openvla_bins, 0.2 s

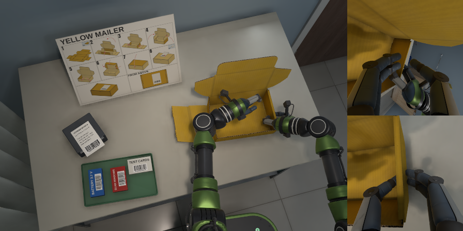R 381 7 1385, -16 -20 97, 98 -13 14, 7, tips 0 -15 145, 12 8 145, -12 10 145. L 298 -46 1317, 71 -20 68, 50 -53 -68, 18, tips 0 19 145, 12 -17 147, -12 -16 147. Base. Camera 2144, 1 -33 -94

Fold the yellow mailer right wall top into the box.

128 129 128 127 131 127 0 128 128 128 128 128 128 128 128 128 163 117 133 130 127 115 33 128 128 128 128 128 128 128 129 128 128 128 128
